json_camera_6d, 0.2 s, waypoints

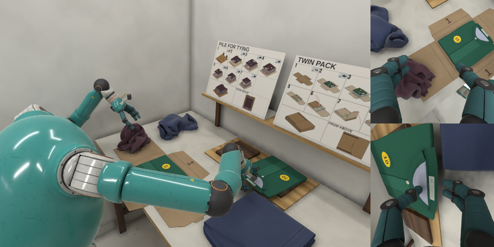R 285 254 1053, 47 63 62, -72 68 -14, 40, tips 0 -28 145, 12 28 146, -12 29 146. L -261 -8 1232, 59 72 36, -3 47 -88, 95, tips 0 57 146, 12 -56 147, -12 -55 147. Base. Camera 757, -1 -89 -47
{"right": {"position": [0.285, 0.254, 1.053], "rotation": [0.507, 0.384, -0.772, -0.721, 0.680, -0.136], "gripper": 0.040, "thumb": [0.000, -0.028, 0.145], "index": [0.012, 0.028, 0.146], "middle": [-0.012, 0.029, 0.146]}, "left": {"position": [-0.261, -0.008, 1.232], "rotation": [0.809, -0.509, -0.295, -0.029, 0.466, -0.884], "gripper": 0.095, "thumb": [0.000, 0.057, 0.146], "index": [0.012, -0.056, 0.147], "middle": [-0.012, -0.055, 0.147]}, "base": [0.000, 0.000, 0.000]}

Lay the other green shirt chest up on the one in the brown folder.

{"right": {"position": [0.284, 0.253, 1.053], "rotation": [0.506, 0.389, -0.770, -0.642, 0.766, -0.035], "gripper": 0.041, "thumb": [0.000, -0.030, 0.146], "index": [0.012, 0.029, 0.147], "middle": [-0.012, 0.029, 0.147]}, "left": {"position": [-0.261, -0.008, 1.232], "rotation": [0.809, -0.508, -0.295, -0.029, 0.467, -0.884], "gripper": 0.095, "thumb": [0.000, 0.056, 0.146], "index": [0.012, -0.055, 0.147], "middle": [-0.012, -0.055, 0.147]}, "base": [0.000, 0.000, 0.000]}
